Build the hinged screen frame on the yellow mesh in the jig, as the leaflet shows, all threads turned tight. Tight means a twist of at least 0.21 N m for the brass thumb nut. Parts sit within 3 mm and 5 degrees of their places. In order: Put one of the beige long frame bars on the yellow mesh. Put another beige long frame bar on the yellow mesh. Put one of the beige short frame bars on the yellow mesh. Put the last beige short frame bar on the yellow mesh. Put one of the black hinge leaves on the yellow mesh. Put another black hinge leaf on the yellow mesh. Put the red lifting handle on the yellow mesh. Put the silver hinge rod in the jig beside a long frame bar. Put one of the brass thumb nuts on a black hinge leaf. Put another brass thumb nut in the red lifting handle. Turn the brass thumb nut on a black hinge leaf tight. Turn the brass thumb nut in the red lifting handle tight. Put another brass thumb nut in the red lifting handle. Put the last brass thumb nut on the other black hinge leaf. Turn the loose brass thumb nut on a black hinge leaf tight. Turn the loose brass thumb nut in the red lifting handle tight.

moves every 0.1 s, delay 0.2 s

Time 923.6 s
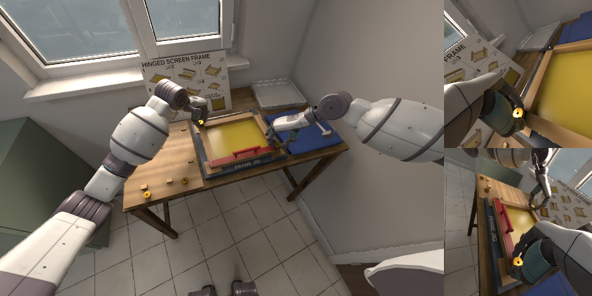C554 R562638358501600499408501538019t523538653i533577654m509578654e661571268 L476639391499600500459500409018t521461653i533422654m508423654e402621279 E492554

R500501500500519500500t502527490i498488496m499485494 L500500500
R500501501501519499500i498488496 Lt499497499i499503500m500501500
R501501501501519499500t503525492i498490497
R501501501501520500500t503523492m499484493 Li499504499
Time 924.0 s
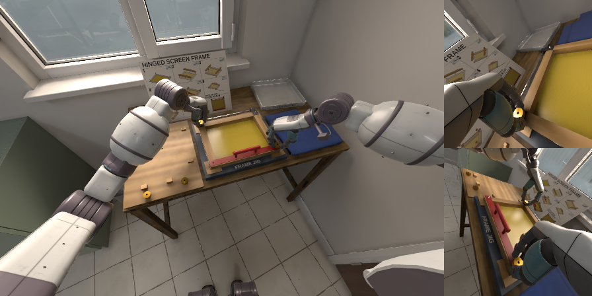C554 R561638358501600498416501554016t522540652i534575654m509578654e662569266 L476639391499600500459500409018t521461653i534422654m509422654e402621279 E492554

R502501502500520500500i499492497 Lt499499499i499503499m500500499
R502501502500519499500t505521493i499494497m499484493 Li499502499
R502501502501515499500t504519494i499494498m499485494
R502501501501510500500i499495499 Lt499495499i499504499m500501500
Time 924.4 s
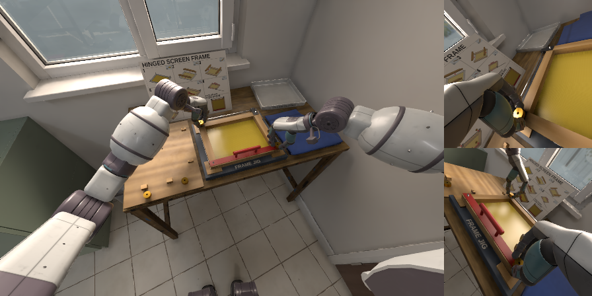C554 R561638358500600498436502577015t520541652i534573653m509579655e663570264 L476639391499600500459500409019t521461653i534422655m509422654e402621279 E492554

R502501501501508500500t505518495i499496499 Lt500491498i499506498m500503499
R503501501500508499500 Lt501488497i499508498m500505499
R503501501500507499500t506517495
R502502501500507500500t506516495i499497499m499485494
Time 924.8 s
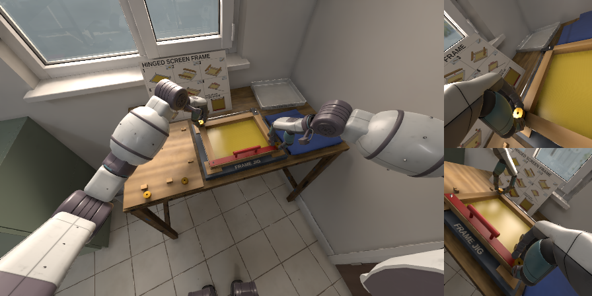C554 R561638358500600499446501584016t519540652i534573653m509580655e663570263 L476639391499600500459500409018t521461652i534422654m509422654e402621279 E492554

Lt500490497
Rt506515496m500487495 Lt500491498i499506499m500503499
Lt500492498
Lt500493498i499505498m500502499
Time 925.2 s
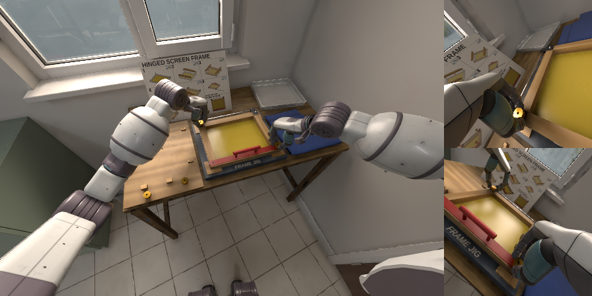C554 R561638358500600499453501589016t520540652i534574654m509579655e663571263 L476639391499600500459500409018t521461653i534422655m509423654e402621279 E492554

R501501500500502499500 Lt500494499i499504499m500501500
R500502500500508499500 Lt500496499i499503499
R500502500500515499500
R500502500500519500500
R500501500500520500500t507515496e494512505 Lt500496499m500501499
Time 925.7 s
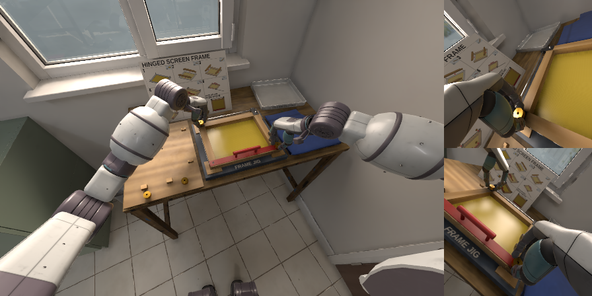C554 R561638358501600499457501590016t520540653i534574654m509579655e662572263 L476639391499600500459500409018t521461653i534422655m509422654e402621279 E492554

R500501500500520499500
R500501500500520499500t509514496
R500501500500520499500
R500502500500520499500 Lt500495499i499504499
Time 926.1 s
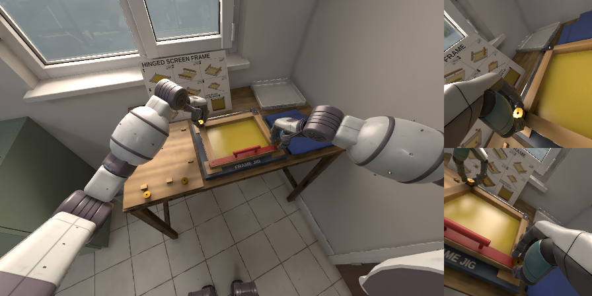C554 R561637358500600499483501599016t518540652i534574654m509579655e660577265 L476638391499600500459500409019t521461653i534422655m509422654e402621279 E492554

R500502500500520499500
R500501500500519499500
R500501500500512499500t510514496m499487494
R501502500500505499500
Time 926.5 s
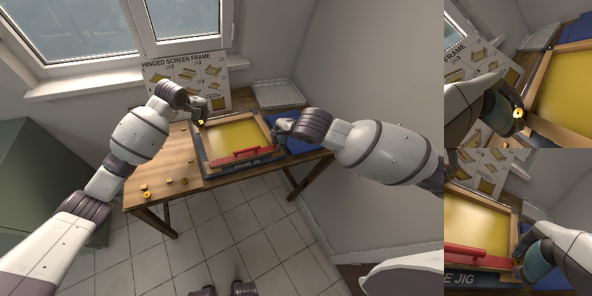C554 R561637358500600499514501599016t518540652i534574654m510579655e654587269 L476638391499600500459500409019t521461653i534422655m509422654e402621279 E492554

hold
R502501499t502514496i498496499m499486494
R500500500500500500500t500515496m499485494
Rt500516495i498495498
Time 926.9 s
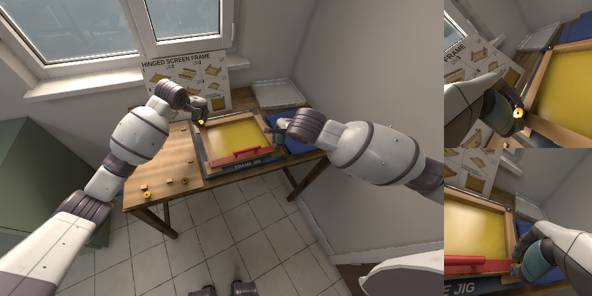C554 R561638358500600499521501598014t526542652i534573653m509579655e653588269 L476638391499600500459500409019t521461653i534422655m509422654e402621279 E492554

hold
Rt500516495
R500500500
hold
hold
hold
R500500500t499516495i499496499m499484493
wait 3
Rt498516495
Rt499509498i500498500m499491497
Rt500501500i500499500m500499500
Rt500499500i500501500m500501500
hold
Rt500499500i500502500m500500499
